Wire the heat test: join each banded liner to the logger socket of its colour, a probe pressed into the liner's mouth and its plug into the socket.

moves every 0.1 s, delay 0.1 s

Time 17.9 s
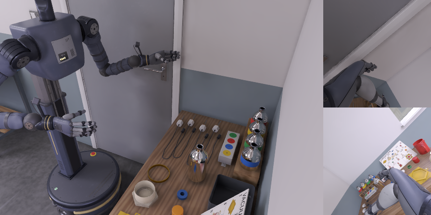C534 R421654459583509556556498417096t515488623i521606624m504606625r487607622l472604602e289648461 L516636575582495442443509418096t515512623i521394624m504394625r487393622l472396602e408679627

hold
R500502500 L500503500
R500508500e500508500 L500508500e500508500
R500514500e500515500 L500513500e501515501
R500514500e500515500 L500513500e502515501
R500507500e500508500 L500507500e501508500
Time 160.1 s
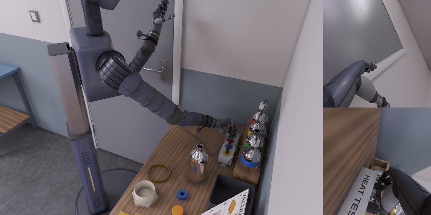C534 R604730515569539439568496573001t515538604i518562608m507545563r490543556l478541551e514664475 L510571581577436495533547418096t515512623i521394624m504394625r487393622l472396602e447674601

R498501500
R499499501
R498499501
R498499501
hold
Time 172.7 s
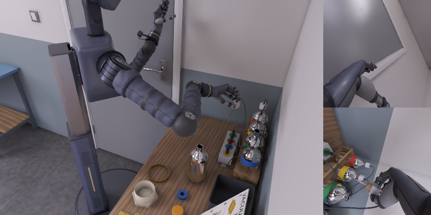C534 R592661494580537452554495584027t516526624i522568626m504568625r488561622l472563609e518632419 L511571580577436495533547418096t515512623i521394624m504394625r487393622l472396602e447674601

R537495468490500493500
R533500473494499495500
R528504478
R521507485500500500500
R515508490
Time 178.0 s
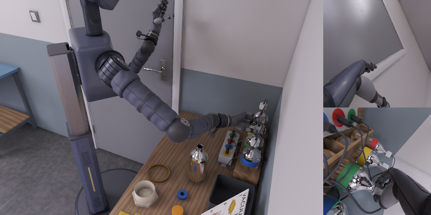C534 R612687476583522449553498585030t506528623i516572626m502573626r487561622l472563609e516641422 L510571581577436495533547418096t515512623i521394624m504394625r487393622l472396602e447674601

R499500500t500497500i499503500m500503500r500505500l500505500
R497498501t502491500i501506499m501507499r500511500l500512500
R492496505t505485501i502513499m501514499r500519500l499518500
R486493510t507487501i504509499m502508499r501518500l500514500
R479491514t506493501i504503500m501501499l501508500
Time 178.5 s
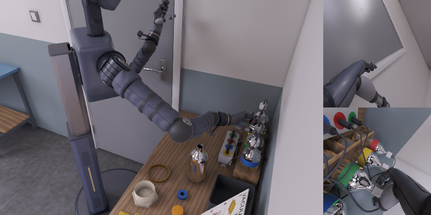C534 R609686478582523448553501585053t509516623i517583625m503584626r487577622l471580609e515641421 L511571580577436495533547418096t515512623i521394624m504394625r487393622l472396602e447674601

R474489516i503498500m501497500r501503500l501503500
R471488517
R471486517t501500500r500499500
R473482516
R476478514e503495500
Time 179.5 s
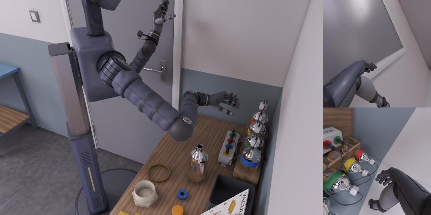C534 R585666493582523448553501585056t515512624i520583625m504583625r488583621l472585609e516638421 L510571580577436495533547418096t515512623i521394624m504394625r487393622l472396602e447674601

R498497501
hold
hold
hold
hold
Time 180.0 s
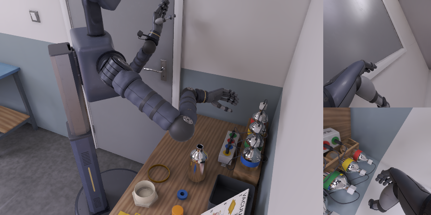C534 R584665493582523448553501585056t515512624i520583625m504583625r488583621l472585609e516638421 L511571580577436495533547418096t515512623i521394624m504394625r487393622l472396602e447674601

hold
hold
hold
hold
hold
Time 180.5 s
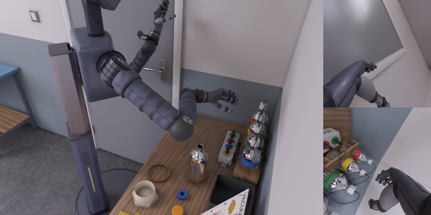C534 R584665493582523448553501585056t515512624i520583625m504583625r488583621l472585609e516638421 L511571580577436495533547418096t515512623i521394624m504394625r487393622l472396602e447674601

done
